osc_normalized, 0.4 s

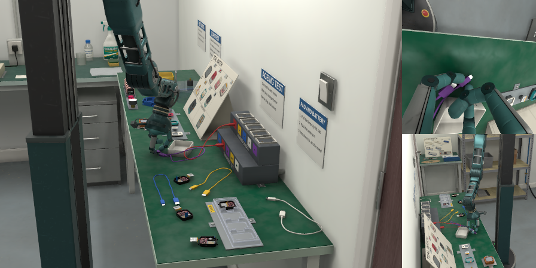R 144 392 20, -12 32 -94, 28 92 27, 22, tips 0 -19 147, -18 -11 99, -16 9 153. Base. Camera 294 -1477 775, 1 94 -35, 100 -1 1

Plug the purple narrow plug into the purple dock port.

[-0.002, -0.002, -0.046, 0.000, 0.000, 0.000, 0.70, 0.000, 0.000, 0.000, 0.000, 0.000, 0.000, -0.006, 0.000, 0.009, 0.000, 0.000, 0.000]
